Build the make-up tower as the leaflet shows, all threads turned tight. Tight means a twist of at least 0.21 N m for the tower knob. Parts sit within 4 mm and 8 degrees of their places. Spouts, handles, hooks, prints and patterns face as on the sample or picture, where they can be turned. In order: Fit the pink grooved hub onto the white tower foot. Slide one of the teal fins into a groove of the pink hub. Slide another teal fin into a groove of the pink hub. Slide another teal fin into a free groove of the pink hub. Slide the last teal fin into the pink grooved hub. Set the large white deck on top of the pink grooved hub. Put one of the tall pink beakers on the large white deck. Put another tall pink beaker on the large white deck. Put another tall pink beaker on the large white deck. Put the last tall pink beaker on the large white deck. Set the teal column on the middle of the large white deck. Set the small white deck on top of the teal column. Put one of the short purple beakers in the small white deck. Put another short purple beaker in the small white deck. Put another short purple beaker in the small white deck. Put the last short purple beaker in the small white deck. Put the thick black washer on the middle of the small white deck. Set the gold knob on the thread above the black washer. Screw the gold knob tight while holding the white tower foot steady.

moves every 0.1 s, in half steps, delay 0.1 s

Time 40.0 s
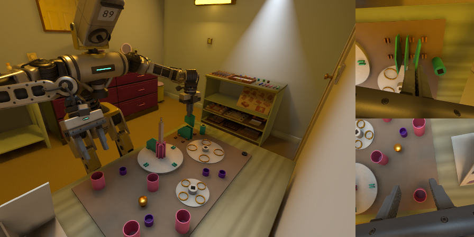C527 R441591360534591475441500419053e355550350 L522602463505599491586500550002e503568537

L489464433500572500500e525472438
L489482430500574500500e520480434
L491490429500574500500e514488433
L489496430500574500500e511482436
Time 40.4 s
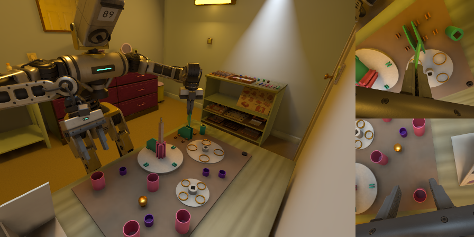C527 R441591360534591475441500420053e355550350 L520595449500600490600500499002e509563524

L489496430500576500500e509478433
L489494430499576498500e503484429
L491496429499576498500e498488426
L491496429500574500500
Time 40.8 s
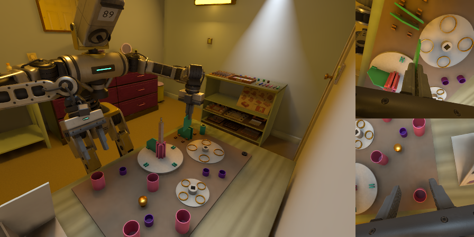C527 R441590360534591475441500419053e355550350 L518593434494600492584500445002e510560508

L489496430500574500500
L489494430497576500500
L490494432497576500500
L489494433499576498500
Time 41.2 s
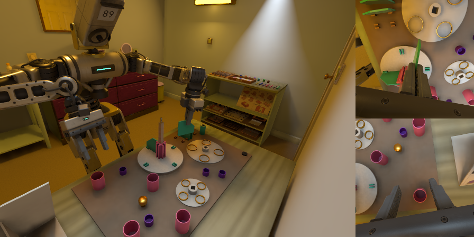C527 R441591360534591475441500419053e355550350 L516593418490599496541500409002e508556491

L484494437499576498500
L476494443499576498500
L469496450500574500500
L458496462500574500500
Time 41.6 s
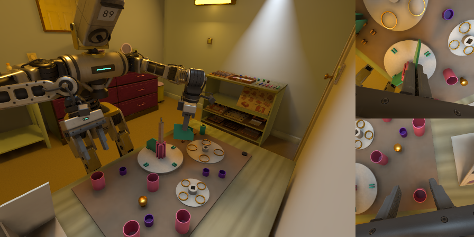C527 R441591360534591475441500420053e355550350 L511591405490599502486500401002e502552475

L449496473500570500500
L449504483500560500500
L457514490498546501500e494504489
L472522494498528501500e499504498
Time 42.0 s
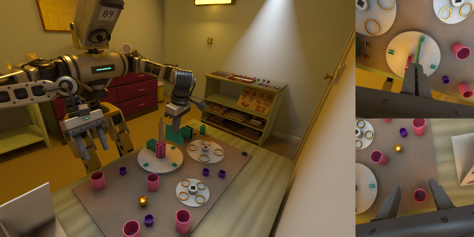C527 R441591360534591475441500419053e355550350 L501592400492599506441501419002e497550467

L488520497500514500500e498508497
L494514499
hold
L500500500500500500500
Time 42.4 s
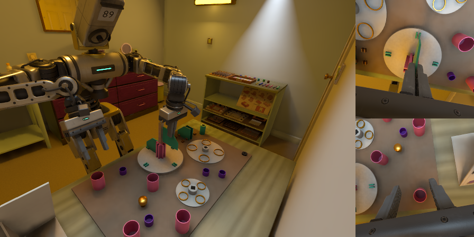C527 R441591360534591475441500419053e355550350 L498595399493599507434500425002e496552466

hold
L500500500
L503508500
L503516500
L500518500
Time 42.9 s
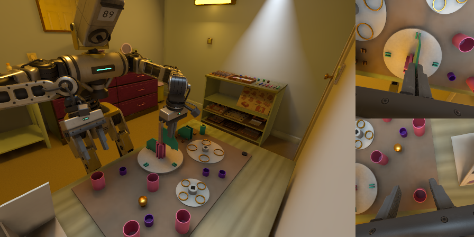C527 R441591360534591475441500419053e355550350 L498596399493599507434500425002e496552466

L500516500
L500518500
L500524500
L500538500
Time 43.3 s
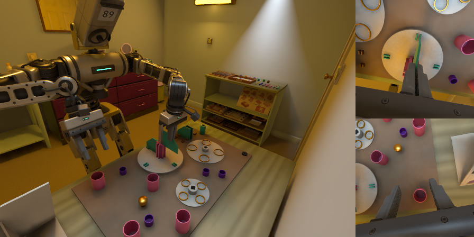C527 R441591360534591475441500419053e355550350 L498601399493599507434500425002e496554467

L500550500
L500554500
L500550500
L500538500
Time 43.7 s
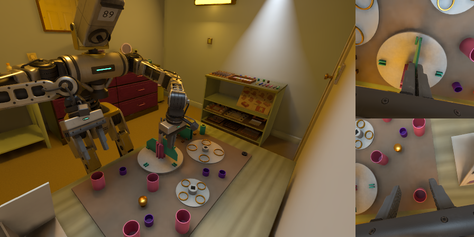C527 R441591360534591475441500419053e355550350 L498611399492599507434500425002e495559467

L500526500
L500518500
L500514500
L500508500
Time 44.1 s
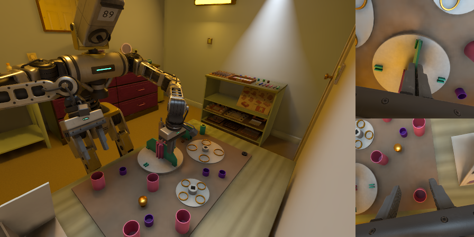C527 R441591360534591475441500419053e355550350 L498617399492599507434500425002e495562467

hold
hold
L500500500
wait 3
L500500500500500500513
hold
hold
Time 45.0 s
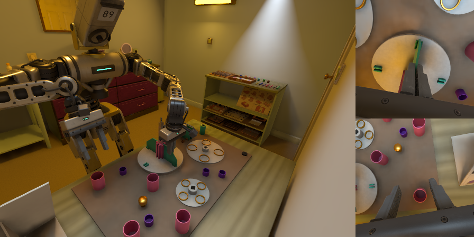C527 R441591360534591475441500419053e355550350 L498617399493599507434500425014e494563467

hold
L500494500
L501478502500498500500
L502460503502492499500
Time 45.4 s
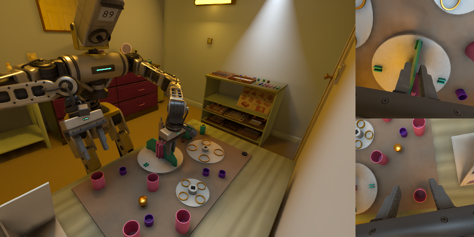C527 R441591360534591475441500419053e355550350 L498617399493599507434500425015e494563467

L505442509500482497500
L506436518500470497500
L512440531501452494500
L515456542502436493500
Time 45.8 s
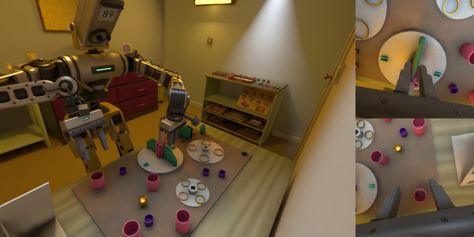C527 R441591360534591475441500419053e355550350 L499606401493600506444501417015e497558469

L517478548501430494500
L518496549501428494500e530494555
L518502549501426494500e528490556
L518504549499426496500e524500557
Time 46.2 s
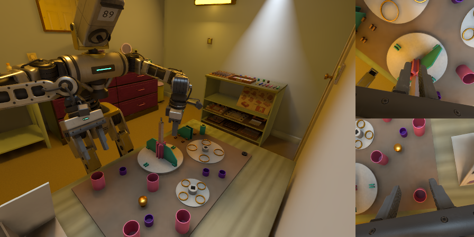C527 R441591360534591475441500419053e355550350 L503600411496600504491503400015e504558480

L516506551499428496500
L516506551499428496500
L518504549499426496500
L519506551498426497500
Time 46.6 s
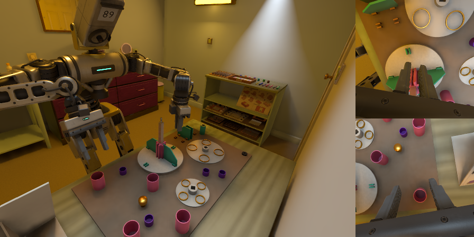C527 R441591360534591475441500419053e355550350 L507601422498600501544502410015e508559492

L518506549498426497500
L516506551496428498500
L518504549496428498500
L519506551496426498500
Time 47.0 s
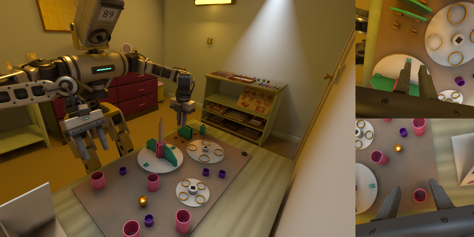C527 R441591360534591475441500419053e355550350 L510602433501600498585498447015e510562504

L518506549496426498500
L518504549494428499500e498498557
L518504549494428502500e496500556
L518506549494428502500e493504556
